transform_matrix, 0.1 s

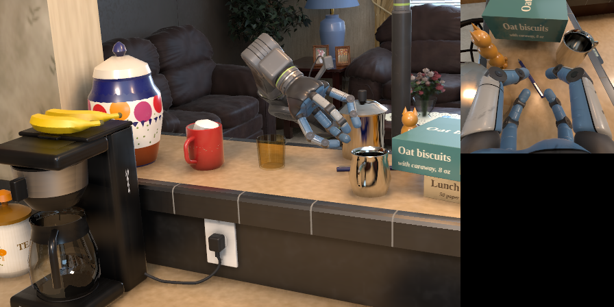R 311 593 83, -46 65 -60, 82 6 -56, 43, tips 0 -30 147, 29 0 146, 0 29 146, -29 0 146. Camera 901 1871 456, -25 -93 -28, -96 28 -6
matrix: 0.332 0.824 -0.460 0.311 0.754 0.061 0.654 0.593 0.566 -0.564 -0.601 0.083; gripper: 0.043; thumb: 0.000 -0.030 0.147; index: 0.029 0.000 0.146; middle: 0.000 0.029 0.146; ring: -0.029 0.000 0.146

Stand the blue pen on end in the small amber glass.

matrix: 0.332 0.824 -0.459 0.310 0.754 0.060 0.654 0.594 0.566 -0.563 -0.602 0.079; thumb: 0.000 -0.030 0.146; index: 0.030 0.000 0.146; middle: 0.000 0.030 0.147; ring: -0.030 0.000 0.146
